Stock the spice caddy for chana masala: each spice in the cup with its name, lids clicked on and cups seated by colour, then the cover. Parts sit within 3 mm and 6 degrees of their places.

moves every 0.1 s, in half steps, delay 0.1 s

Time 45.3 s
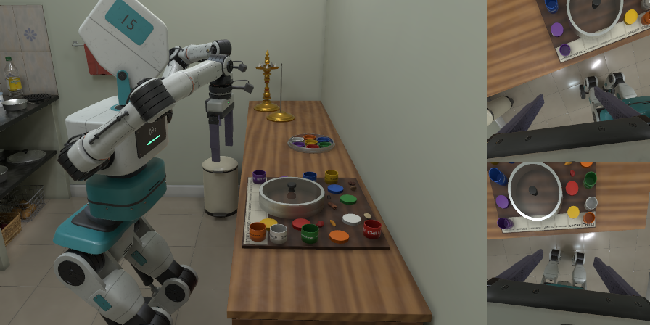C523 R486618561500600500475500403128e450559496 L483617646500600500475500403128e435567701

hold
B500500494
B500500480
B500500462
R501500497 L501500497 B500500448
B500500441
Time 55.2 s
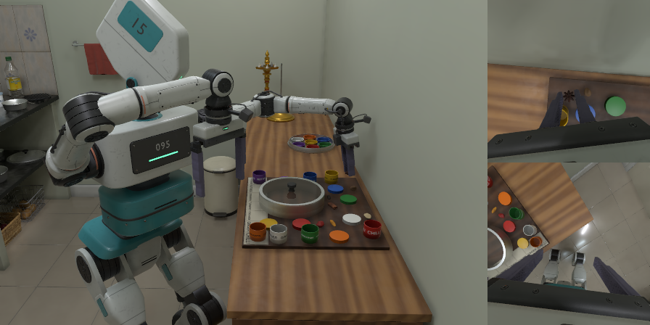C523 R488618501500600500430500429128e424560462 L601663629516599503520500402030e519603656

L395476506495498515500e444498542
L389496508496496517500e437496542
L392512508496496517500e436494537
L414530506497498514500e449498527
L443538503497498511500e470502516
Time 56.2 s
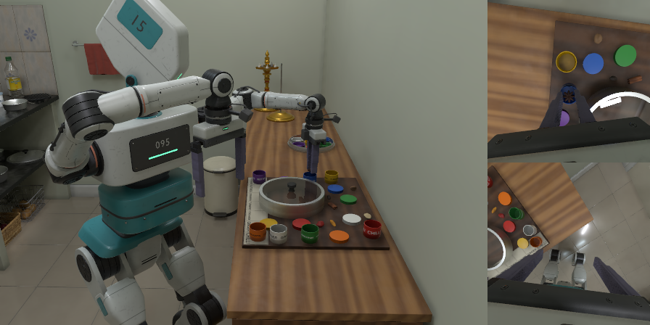C523 R488618501500600500430500429128e424559462 L568665631500600500523500403030e502603667

L491512496500500500510
L492510498500500500508
hold
hold
hold
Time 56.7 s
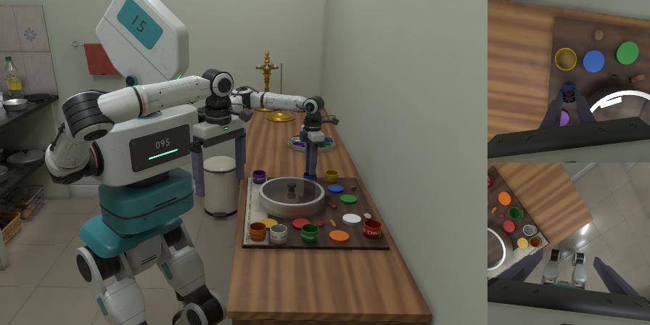C523 R488618501500600500430500429128e424559462 L566667631500600500523500403037e501603668

hold
hold
hold
L510484482500504500503
L520472460500510500500
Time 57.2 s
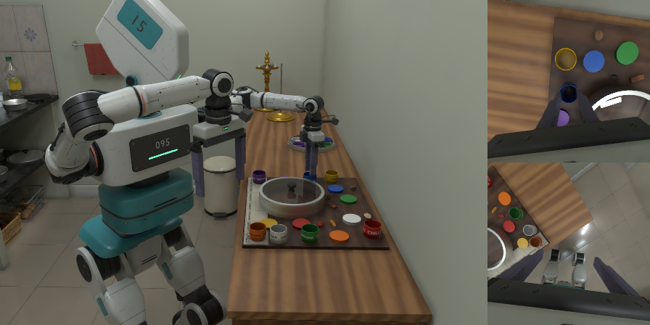C523 R488618501500600500430500429128e424559462 L567666631500600500523500403038e502603667

L531478433500514500500
L542492412500516500500
L547498402500518500500
L546500403500518500500
L538500417500516500500
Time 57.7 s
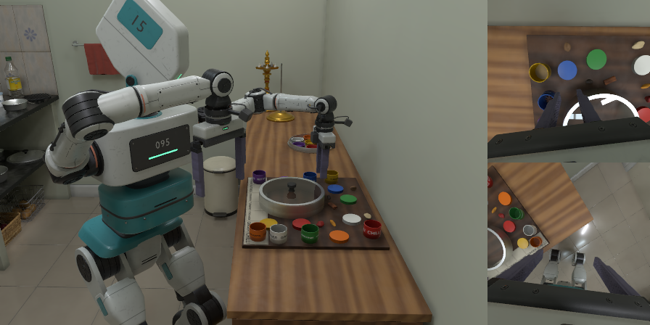C523 R488618501500600500430500429128e424559462 L575662612500600500510500401041e517603658

L529500437500512500500
L517500466499506498500
hold
L500500500
hold
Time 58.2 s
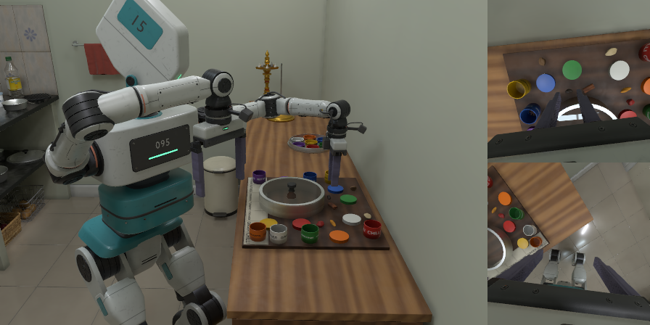C523 R488618501500600500430500429128e424559462 L582662598500600500501500400041e527604649

L500502500500502500495
L493510500500512500500
L486522500500522500500
L487542501500518500500
L491558501500510500500
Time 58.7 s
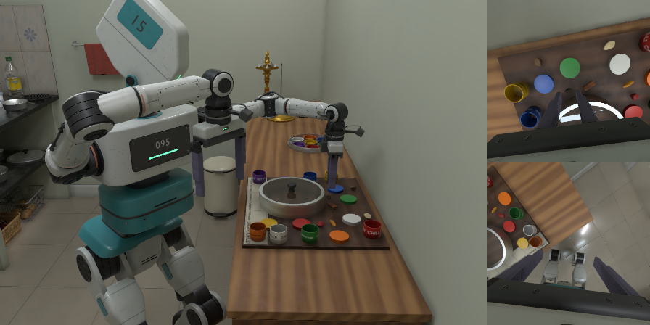C523 R488618501500600500430500429128e424559462 L580667598500600500490500400036e526604650

L496562500
L498552501
L500530500
hold
hold
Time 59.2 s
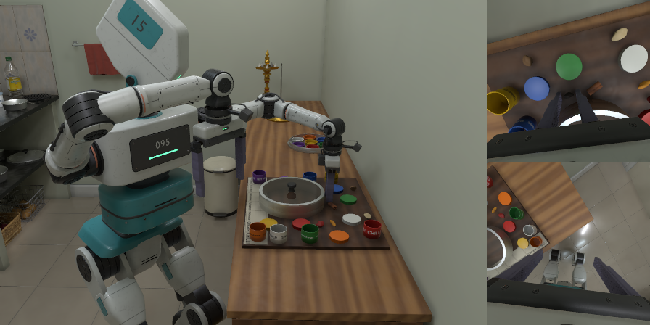C523 R488618501500600500430500429128e424559462 L579678598500600500488500401036e525605650

L500498500500500500487
hold
hold
hold
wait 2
L500476500500500500497
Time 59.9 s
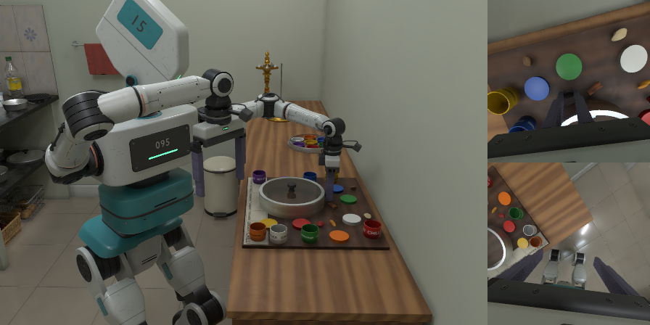C523 R488618501500600500430500429128e424559462 L579678598500600500488500401025e525605650

L499450498500500500497
L498424497500500500497
L494414490
L480434461
L466466430
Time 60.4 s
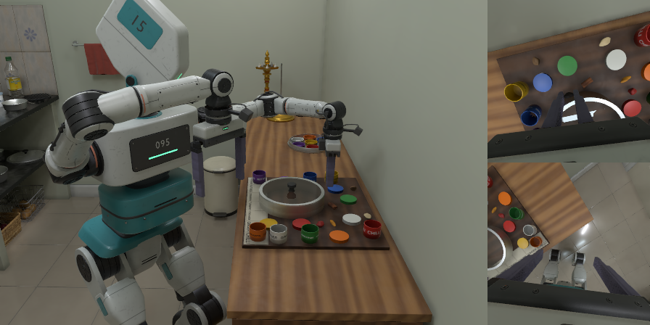C523 R488618501500600500430500429128e424559462 L578661596500600500488500401025e526604650

L458488413
L454496411
Re500500500 L454500411e531498459
L454502411
L456500410
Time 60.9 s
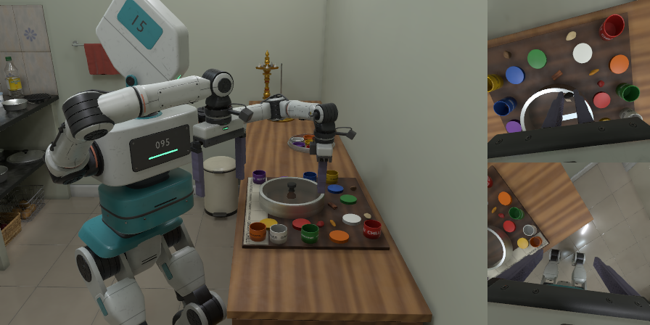C523 R488618501500600500430500429128e424559462 L565658571500600500488500401025e535604638

L457504416
L469514439
L482526464
L492520484
L497508495
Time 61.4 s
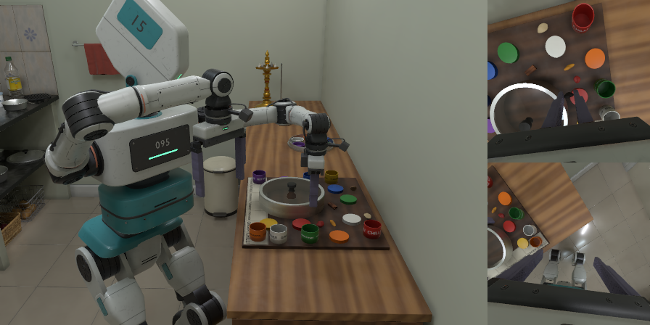C523 R488618501500600500430500429128e424559462 L558662556500600501488500401025e540606628

hold
hold
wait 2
L498500485
L495500470
L491500451
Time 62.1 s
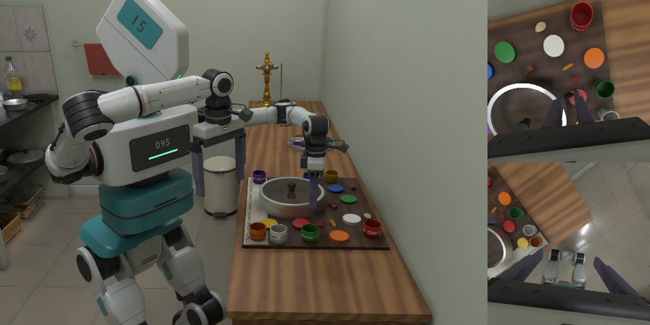C523 R488618501500600500430500429128e424559462 L557662555500600500488500401025e541606628

L486500436
L482504419
L482510410e520496419
L486522429e513502433
L490530454499500498508
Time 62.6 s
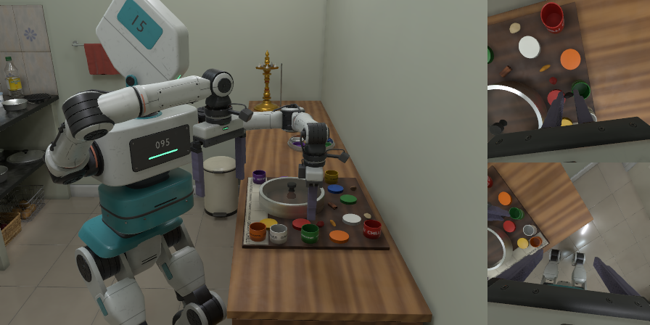C523 R488618501500600500430500429128e424559462 L553663537500600501488501401025e546606610

L495524480
hold
hold
hold
hold
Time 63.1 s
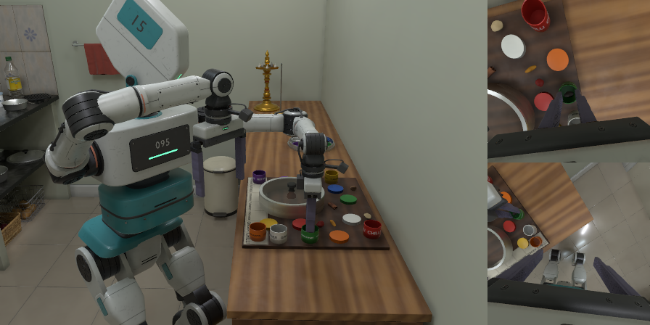C523 R488618501500600500430500429128e424559462 L552668531500600500488500401033e547608605

hold
hold
L510482513498500501505
L524466530
L543470553500500500500
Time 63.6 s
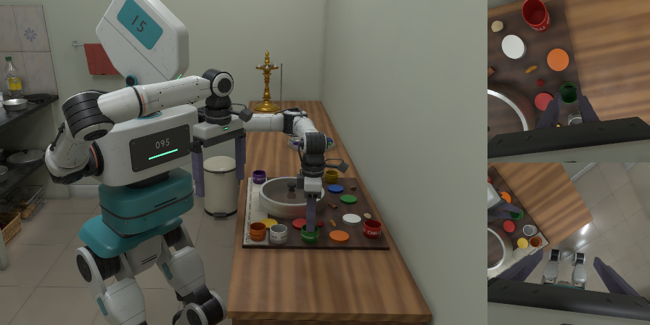C523 R488618500500600500430500429128e424559462 L553666532500600500488500401038e546607606

L553486570
L551496567
L540498553
L524500530
hold
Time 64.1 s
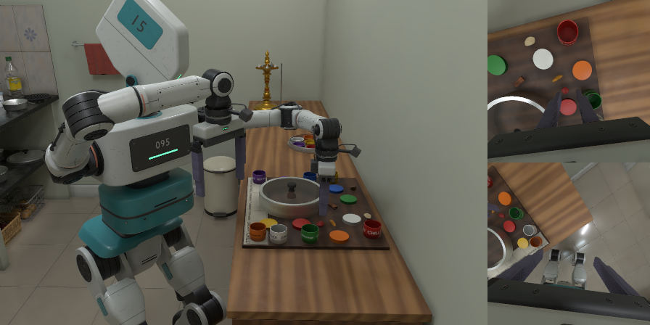C523 R488618501500600500430500429128e424559462 L566662548500600499488499401038e544606620

hold
hold
L489532502
L480564503
L485574502
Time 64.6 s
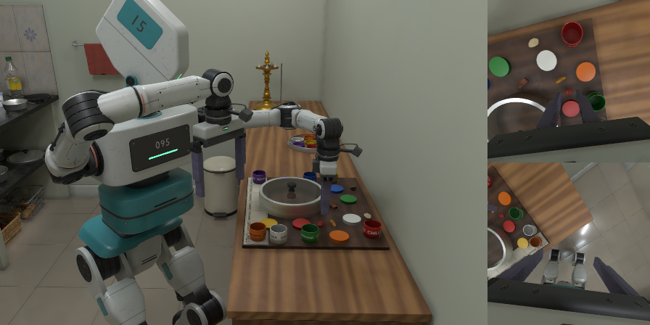C523 R488618501500600500430500429128e424559462 L565665548500600500488500401038e544607620

L496564500
L500538500
L500514500
hold
L501500502500500500481
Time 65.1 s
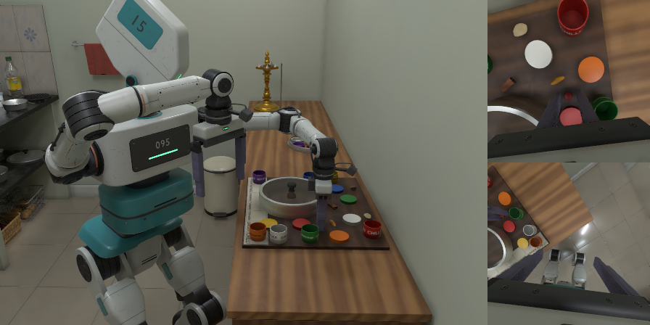C523 R488618501500600500430500429128e424559462 L563678549500600500488500401038e543610621

hold
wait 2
L500500500500500500495
hold
hold
L508476497
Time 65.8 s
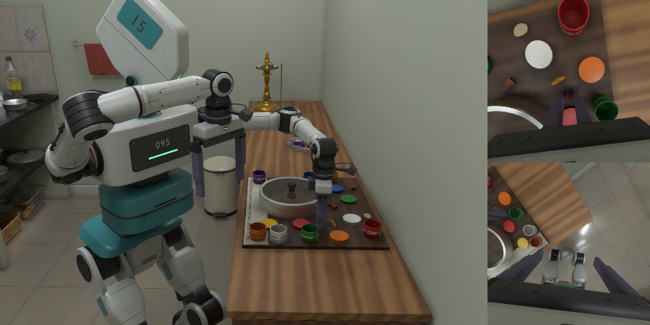C523 R488618501500600500430500429128e424559462 L563678549500600500488500401022e543610621

L520452495500498500500
L549446484501494497500e511478469
L574454475501492497500
L591468469500492496500
L596484468500492496500
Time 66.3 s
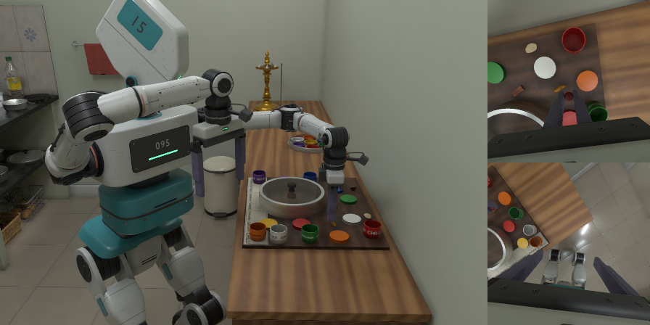C523 R488618500500600500430500429128e424559462 L576667545501600500492500400022e546606612

L599494469499490494500
L596500468500490493500
L583502474500492493500
L564500479
L538500488500498496500
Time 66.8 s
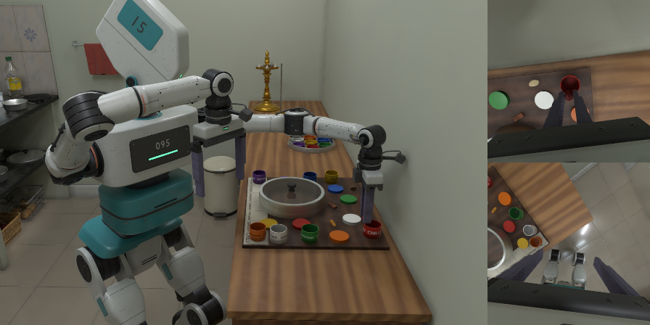C523 R488618500500600500430500429128e424559462 L599666537504600500501500400022e547605591

hold
L503502501
hold
hold
L494508501
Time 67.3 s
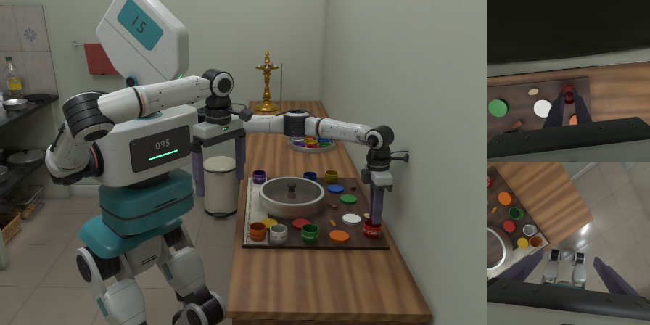C523 R488618501500600500430500429128e424559462 L602666536505600500501500400022e547605590

L489514502500500500510
L494510501500500500508
hold
L500500500
hold
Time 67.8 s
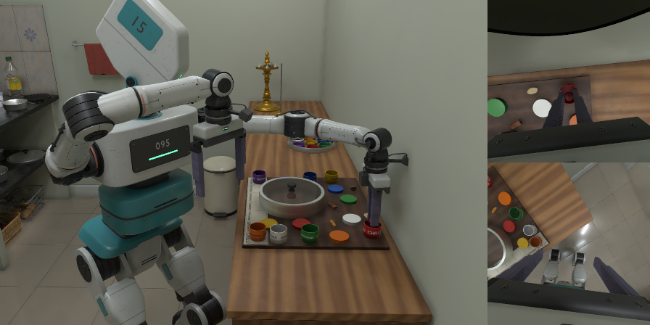C523 R488618501500600500430500429128e424559462 L601667537505600500501500400028e547606592

hold
hold
hold
L503484512500494496520
L505468527501486490500
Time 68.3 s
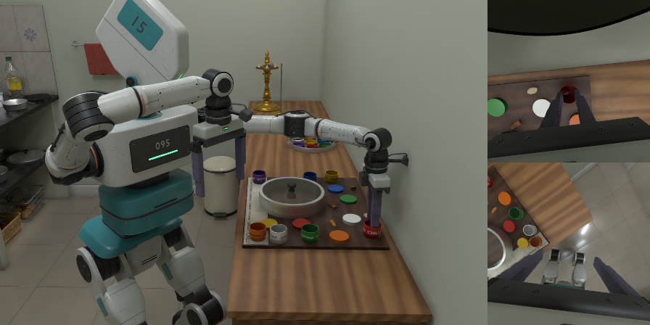C523 R488618501500600500430500429128e424559462 L601667537506600500501500400030e547605593

L509468553501480483500
L513482574503478479500
L515492585503476479500
L516496582503476479500
L513498570506478482500
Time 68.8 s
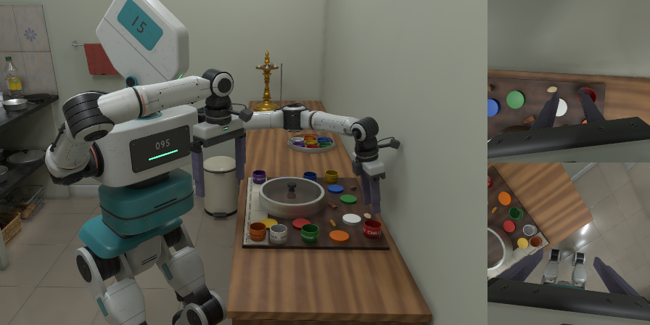C523 R488618501500600500430500429128e424559462 L605661554523597505521500402050e545604613

L509500556506484487500
L506500532503490493500
hold
L500500500500500500500
hold
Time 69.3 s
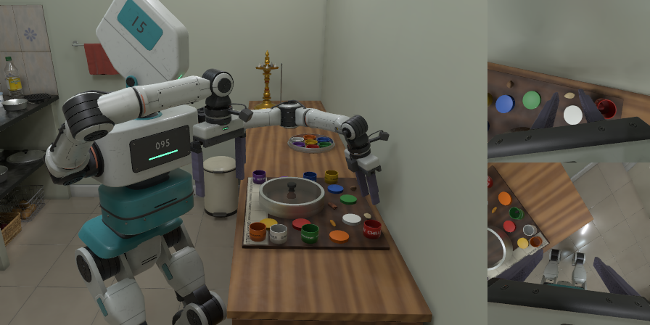C523 R488618501500600500430500429128e424559462 L606661564530595510531500405050e544605619

hold
L500534500
L500568500
L500576500
L500562500
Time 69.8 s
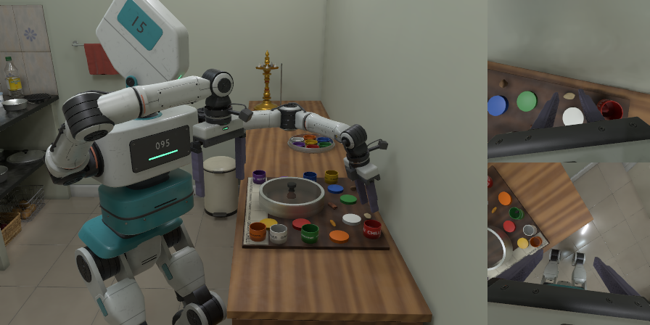C523 R488618501500600500430500429128e424559462 L606672564530595510531500405050e544608619

L500536500
hold
hold
L499498498500500500483
hold
L500500500
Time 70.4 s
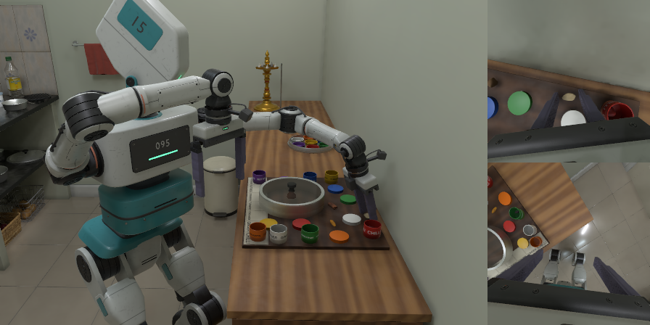C523 R488618501500600500430500429128e424559462 L606677564530595510531500405050e544609619

hold
hold
L500500500500500500497
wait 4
R492500495 L497474499500498500500
R481500488 L492446498500494500500
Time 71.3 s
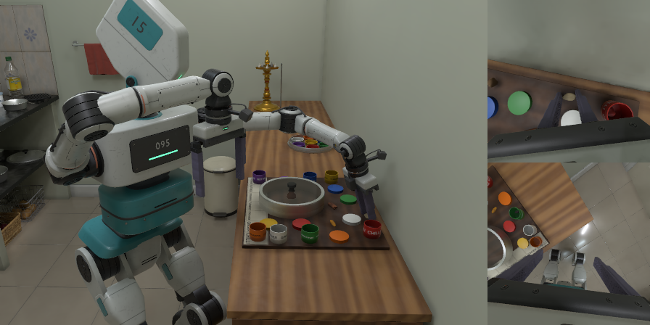C523 R488618500500600500430500429128e423559461 L606677564530595510531500405034e544609619

R466500479 L468432487499484506500
R453500470 L440440476496474509500
R439500463e441498462 L418460466495468510500e504482488
R428498456e428500460 L407480464495466510500
R420500451e418508459 L403494462495466510500
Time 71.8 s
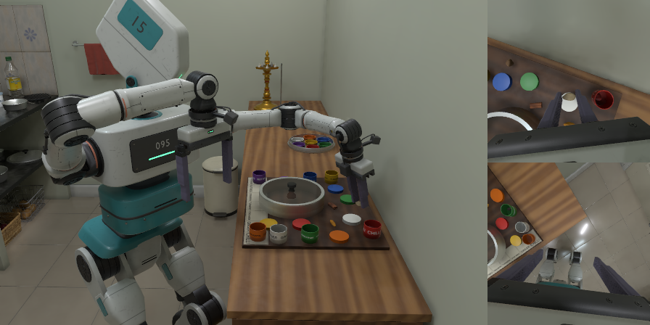C523 R475618493501600500430501429128e409559452 L592662558522597512550499414034e544605617

R412502446 L402500460495468510500
R408500444 L400502461494468509500
R407498442 L400502461492466510500
R408498444e402528479 L402502460492466510500
R411500445e402530486 L404502459491466508500
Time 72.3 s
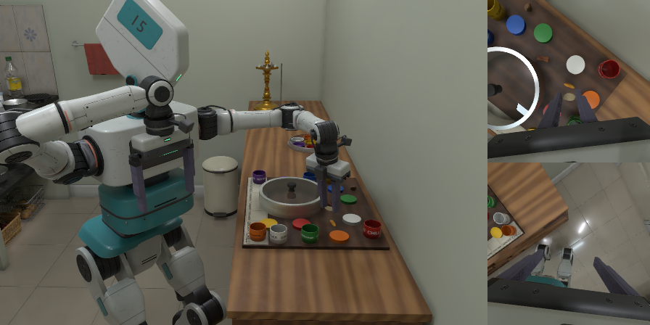C523 R451618478501600500430501429128e383567443 L565662548511599511574500433034e545606613

R416500449 L402502460491466508500
R424500453 L402502460491466508500
R435500460 L405502460490466506500
R446500466 L407502461489468505500e503502479
R462498477 L424508469492474505500e503502482
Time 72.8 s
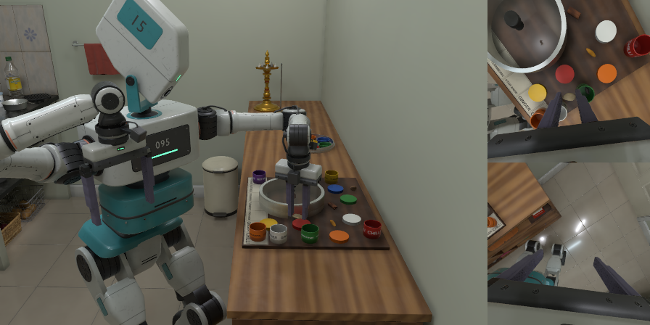C523 R432618467501600501430501429128e365575442 L541662538503600505590499457034e546607608

R476500484 L445514476493480504500e502504485
L471512487495488503500
hold
R500498500
hold
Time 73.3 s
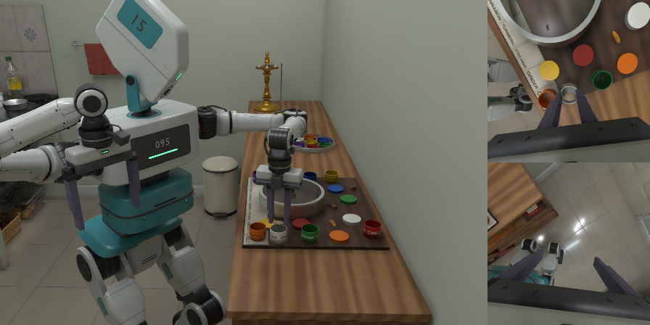C523 R426618463500600500430500429128e359578442 L529664533500600500596500471034e547608605

R500500500 L500502500
L500506496
L499512494500500500508
L500510496
hold
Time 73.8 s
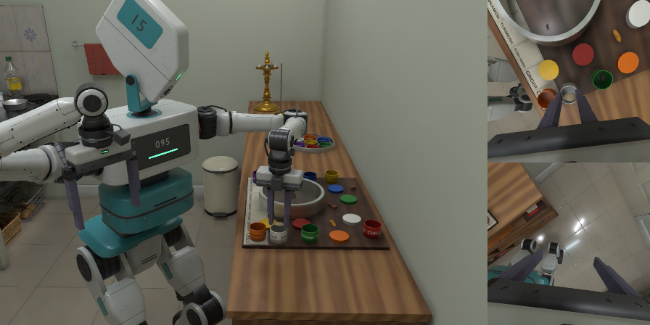C523 R426618463500600500430500429128e360578442 L528666532500600500596500471034e547609604

hold
hold
hold
L515484517500490500485
L531470535500478500500
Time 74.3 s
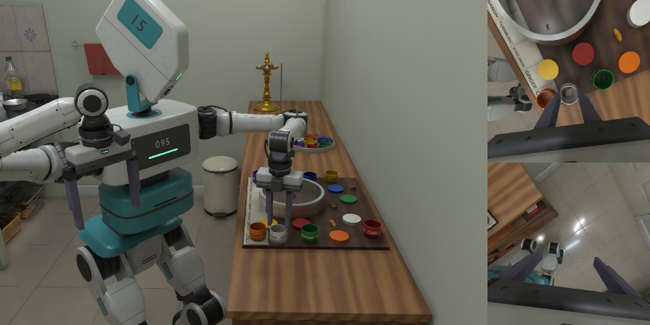C523 R426618463500600500430500429128e360578442 L529666532500600500596500472042e546608606

L551478555500468500500
L568494571500464500500
L575500578500462500500
L573500579500462500500
L572500578503462501500
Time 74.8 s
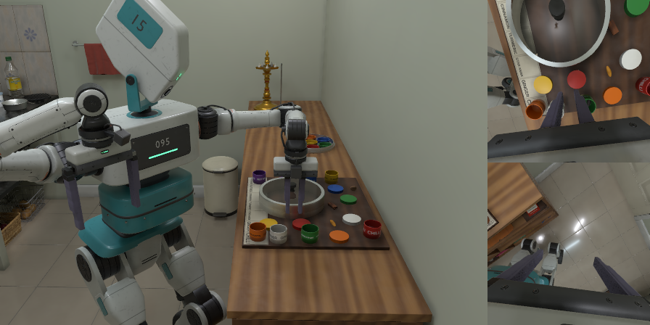C523 R426618463500600500430500429128e360578442 L545662549500600499600500503027e541607626

L574500577503462501500
L575500578502462499500
L575500578501462497500
L575500578499462498500
L573500575500462500500
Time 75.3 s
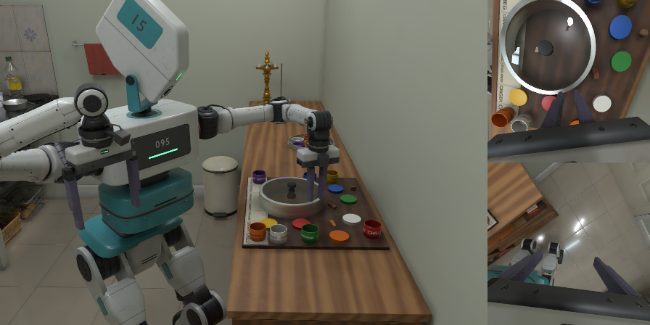C523 R426618463500600500430500429128e360578442 L565662571500600500592500538027e534605640

L563500567502468499500
L549500552502474499500
L527500528
L508500509502496499500
hold
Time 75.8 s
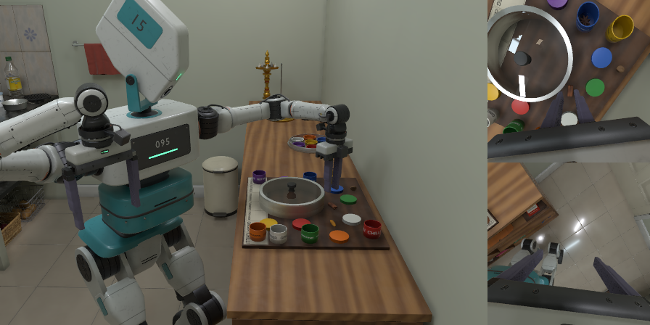C523 R426618463500600500430500429128e360578442 L578662584499600500581501558027e532605642

hold
L504498495499490498506
L508502490499480498500
L506538491500482500500
L503576493500488500500
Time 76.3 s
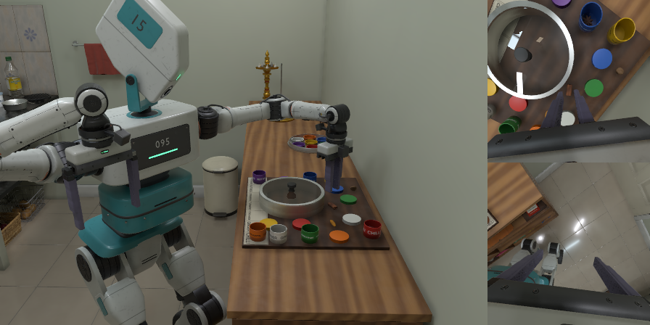C523 R426618463500600500430500429128e360578442 L579662583500600500577500564027e533605642

L501578497500494500500
L500556500
L500528500
L500510500
hold
